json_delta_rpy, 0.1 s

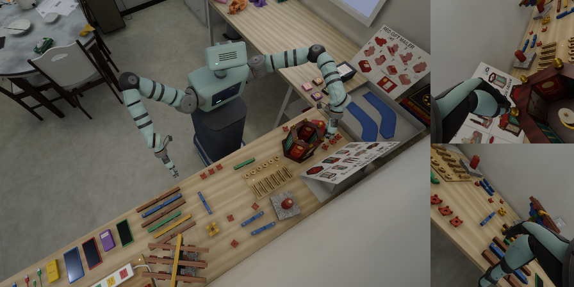R 315 -460 954, 0 0 -100, 100 0 0, 81, tips 13 -10 103, 18 89 104, 3 90 105. L 602 312 1028, 0 0 -100, -83 56 0, 0, tips 13 -36 105, 18 -44 106, 3 -42 105. Base. Camera 803 -422 2052, -40 19 -90, 50 86 -4

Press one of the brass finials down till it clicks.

{"left": {"position": {"x": 0.1, "y": 0.1, "z": -5.2}}}
